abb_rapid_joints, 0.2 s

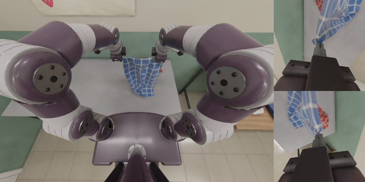R joints -13 -6 11 109 -9 41 -69, 443 -123 1154, 43 -1 -90, 90 -3 43, 3. L joints -16 -2 8 109 -9 41 -70, 448 103 1154, 42 -1 -91, -91 2 -42, 2. Torso joints 703. Base. Head 0 62. Camera 6 0 1560, 47 0 -88, 0 -100 0
T_ROB_R: MoveAbsJ [-13.2,-5.5,11.1,109.4,-9.2,40.8,-69.5], vmax, fine, tool0;
T_ROB_R: g_MoveTo 2.7;
T_ROB_L: MoveAbsJ [-15.9,-2.3,8.0,109.3,-9.3,40.9,-69.8], vmax, fine, tool0;
T_ROB_L: g_MoveTo 1.6;
Set_torso [702.9];
Set_base [0.0,0.0,0.0];
Set_head [0.1,62.1];

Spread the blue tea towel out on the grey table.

T_ROB_R: MoveAbsJ [-13.2,-5.6,11.4,109.9,-9.4,40.0,-69.3], vmax, fine, tool0;
T_ROB_R: g_MoveTo 0.8;
T_ROB_L: MoveAbsJ [-16.0,-2.3,8.3,109.8,-9.5,40.1,-69.6], vmax, fine, tool0;
T_ROB_L: g_MoveTo 0.0;
Set_torso [711.8];
Set_base [0.0,0.1,0.0];
